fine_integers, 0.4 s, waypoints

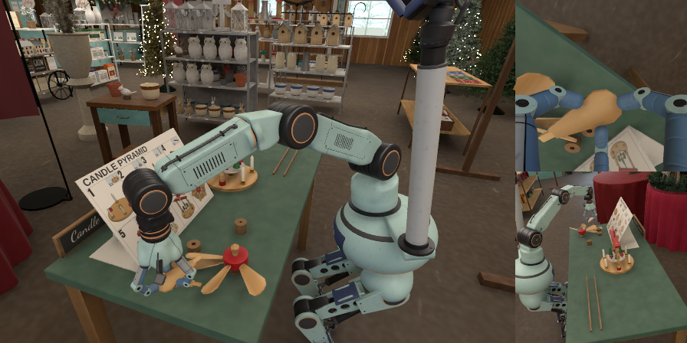R 514 384 82, -1 -5 -100, 99 -16 0, 45, tips 0 -32 133, 25 14 133, -26 15 133. Base. Camera 292 836 624, 4 -88 -47, -100 -6 2
51446,38359,8224,23717,20135,-560,4454,0,-3168,13306,2519,1435,13251,-2596,1530,13254,0,0,0

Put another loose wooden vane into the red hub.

47863,36761,9690,20316,23191,-1570,2990,0,-1866,12606,1115,538,12451,-1100,329,12355,-7,0,1
